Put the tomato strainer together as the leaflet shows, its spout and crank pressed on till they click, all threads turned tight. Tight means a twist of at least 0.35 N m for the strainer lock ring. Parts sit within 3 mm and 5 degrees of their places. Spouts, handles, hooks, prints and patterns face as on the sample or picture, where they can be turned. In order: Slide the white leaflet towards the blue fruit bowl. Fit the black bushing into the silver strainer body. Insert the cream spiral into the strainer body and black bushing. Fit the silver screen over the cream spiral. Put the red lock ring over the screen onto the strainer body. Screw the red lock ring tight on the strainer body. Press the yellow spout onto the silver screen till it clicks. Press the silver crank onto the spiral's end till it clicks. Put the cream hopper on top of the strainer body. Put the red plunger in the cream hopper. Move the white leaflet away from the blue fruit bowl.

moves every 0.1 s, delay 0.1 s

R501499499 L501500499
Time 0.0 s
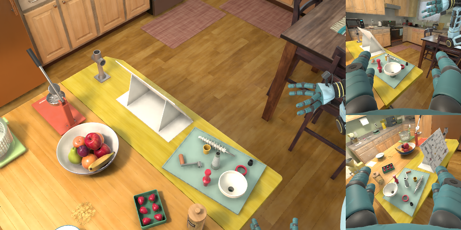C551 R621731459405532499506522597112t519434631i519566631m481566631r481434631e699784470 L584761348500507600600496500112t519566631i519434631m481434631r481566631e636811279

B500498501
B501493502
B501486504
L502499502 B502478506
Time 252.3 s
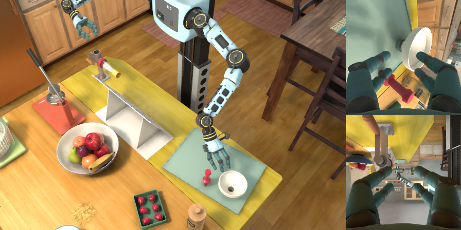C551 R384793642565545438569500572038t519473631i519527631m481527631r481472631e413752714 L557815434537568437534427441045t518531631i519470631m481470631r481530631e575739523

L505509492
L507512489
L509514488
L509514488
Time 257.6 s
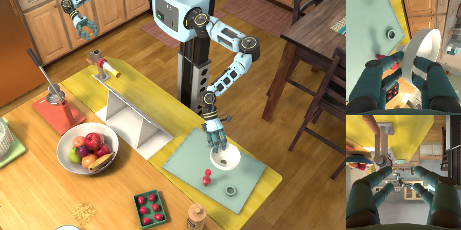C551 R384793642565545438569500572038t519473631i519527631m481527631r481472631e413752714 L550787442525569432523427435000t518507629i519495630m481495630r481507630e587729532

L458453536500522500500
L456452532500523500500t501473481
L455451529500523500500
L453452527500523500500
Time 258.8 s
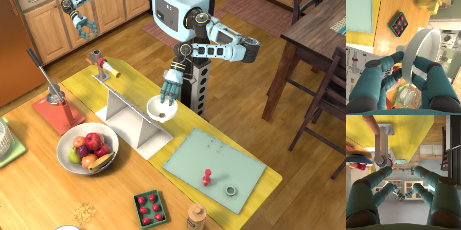C551 R384793642565545438569500572038t519473631i519527631m481527631r481472631e413752714 L493750474469569434470428438000t518507629i519495630m481495630r481507630e584729530

L440488538500517500500
L441489539500517500500
L442492541500517501500e454508477
L444494544500516501500e454505481
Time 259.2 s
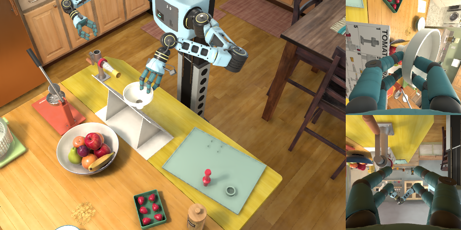C551 R384793642564545438569500572038t519473631i519527631m481527631r481472631e413752714 L472746488456569442458428445000t518507629i519495630m481495630r481507630e570733520

L447497548500516501500e453503485
L450500551500516501500e454504488
L453502554500516501500
L455503556500516501500
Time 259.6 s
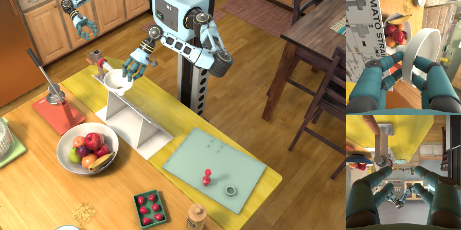C551 R384793642564545438569500572038t519473631i519527631m481527631r481472631e413751714 L452745505446569452448428454000t518507629i519495630m481495630r481507630e553735514

L459505558500516500500
L462507560500516500500
L466508562500516501500
L468510563500517501500
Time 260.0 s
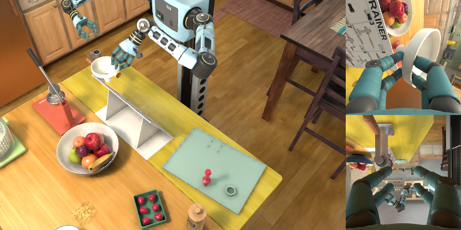C551 R383793642565545438569500572038t519473631i519527631m481527631r481472631e413752714 L437747526438569463440428465000t518507629i519495630m481495630r481507630e537737513

L471511564500518501500
L473513564500518500500
L476515565501519500500
L479518565501520500500
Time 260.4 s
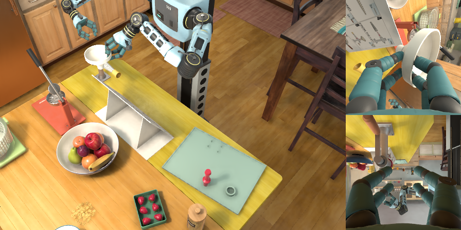C551 R383793642565545438569500572038t519473631i519527631m481527631r481472631e413752714 L427751547432569475435427477000t518507629i519495630m481495630r481507630e521739516

L482521565501521501500
L483523565501522501500
L482523564501523501500
L480522563500523500500
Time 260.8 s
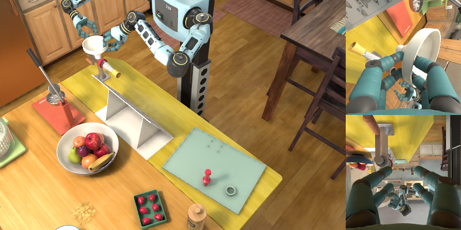C551 R383793642565545438569500572038t519473631i519527631m481527631r481472631e413752714 L419759574428569495431428496000t518507629i519495630m481495630r481507630e509742521

L479522558500522500500
L480522551501520500500t501473482i499541460m499541460r499459462
L485522538501516501500
L491521525501511501500
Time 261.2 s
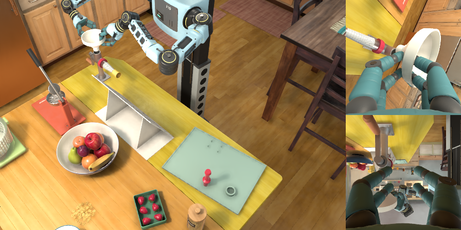C551 R383793642565545438569500572038t519473631i519527631m481527631r481472631e413752714 L411767595429569514432428514000t518507629i519495630m481495630r481507630e498746528

L497517512
L500512503
L501506500
hold
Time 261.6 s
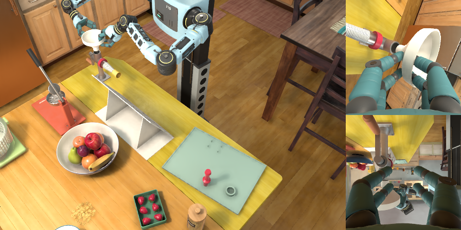C551 R383793642565545438569500572038t519473631i519527631m481527631r481472631e413752714 L410773600430569519433428518000t518507629i519495630m481495630r481507630e496749531

hold
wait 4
L503499499
hold
L503499499
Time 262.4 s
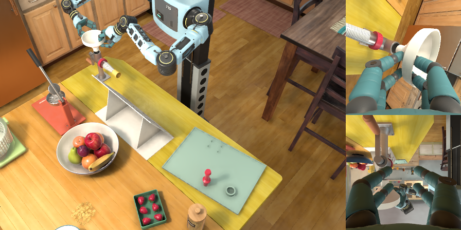C551 R383793642565545438569500572038t519473631i519527631m481527631r481472631e413752714 L409773599430569519433428518000t518507629i519495630m481495630r481507630e496749531

hold
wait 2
L502500500
L502502500
L502504500
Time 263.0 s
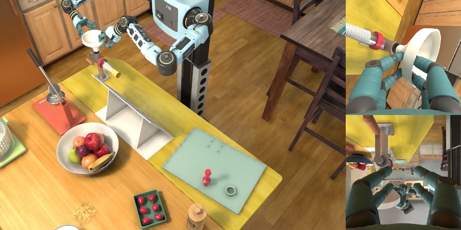C551 R383793642565545438569500572038t519473631i519527631m481527631r481472631e413752714 L410774599430569519433428518000t518507629i519495630m481495630r481507630e496749531

L502506499
L502507499
L502508499
L502507500
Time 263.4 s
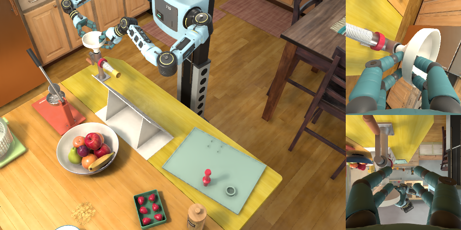C551 R383793642565545438569500572038t519473631i519527631m481527631r481472631e413752714 L410776599430569519434427518000t518507629i519495630m481495630r481507630e497750531

L502506500
L502504500500500501500
L502504500
hold
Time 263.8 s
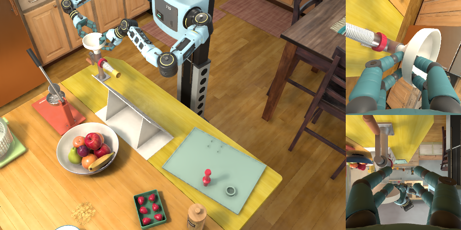C551 R383793642565545438569500572038t519473631i519527631m481527631r481472631e413752714 L410778599430569519434427518000t518507629i519495630m481495630r481507630e497752531

Lt501474483m499541460r499459461
L501500500
hold
hold
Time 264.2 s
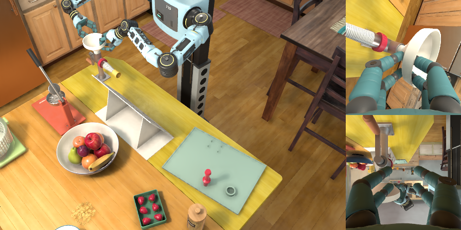C551 R383793642565545438569500572038t519473631i519527631m481527631r481472631e413752714 L410779599429568519434427518000t518507629i519495630m481495630r481507630e498752531

L502500500
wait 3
L502500500
L502502500
L502504500
L501507500
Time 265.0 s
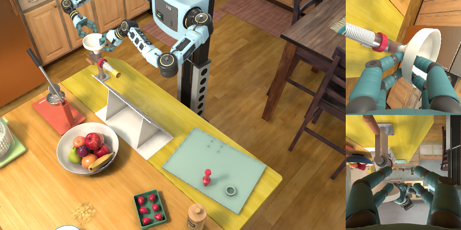C551 R383793642565545438569500572038t519473631i519527631m481527631r481472631e413752714 L410779599430568519434427518000t518507629i519495630m481495630r481507630e498752531

L501508500
L501509500
L502508500
L502507500
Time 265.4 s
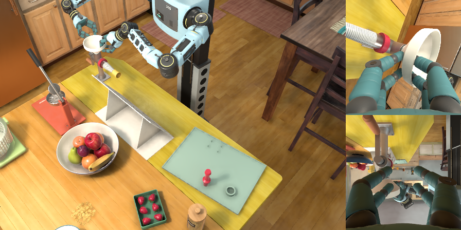C551 R383793642565545438569500572038t519473631i519527631m481527631r481472631e413752714 L410782599430568519434427518000t518507629i519495630m481495630r481507630e498754531

hold
L501502500
hold
L501501500
hold
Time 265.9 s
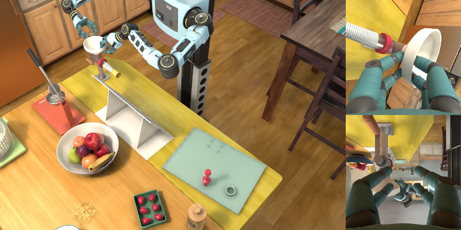C551 R384793642565545438569500572038t519473631i519527631m481527631r481472631e413752714 L410784599429568519434427518000t518507629i519495630m481495630r481507630e498755531

hold
Lt501486493i499525483m499525484r499475484
Lt500499500i500499500m500500501r500499500
Lt500502500i500498500m500498500r500502500
Lt500504500i500496500m500496500r500504500
Lt500511500i500488500m500487499r500510500
Lt500524500i500475499m500475499r500523499
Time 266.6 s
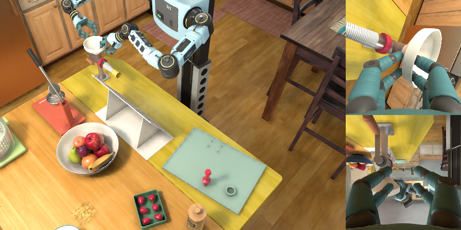C551 R384793642565545438569500572038t519473631i519527631m481527631r481472631e413752714 L410784599429568519434427518003t518511630i519492631m481492631r481511631e498755531

Lt500518501i500480500m500479500r500519500
Lt500510500m500487500r500512500
hold
Lr500501500
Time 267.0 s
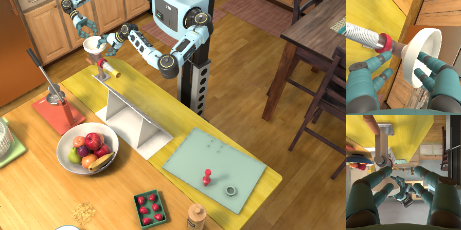C551 R383793642565545438569500572038t519473631i519527631m481527631r481472631e413752714 L410784599430568519434427518043t518530631i519471631m481471631r481530631e498755531

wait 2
L504498499t500501500i500499500m500499500r500501500
L507495499
L512490497
L516484496
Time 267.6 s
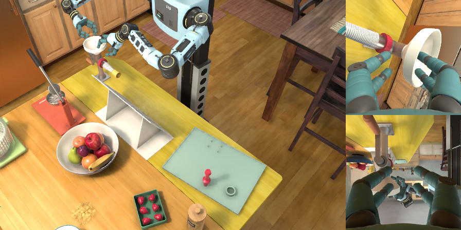C551 R383793642565545438569500572038t519473631i519527631m481527631r481472631e413752714 L410784599430568519434427518045t518531630i519470631m481470631r481531631e499754531

L519477491501498501500
L519472486503495501500
L514465478506491502500
L508458469509486503500
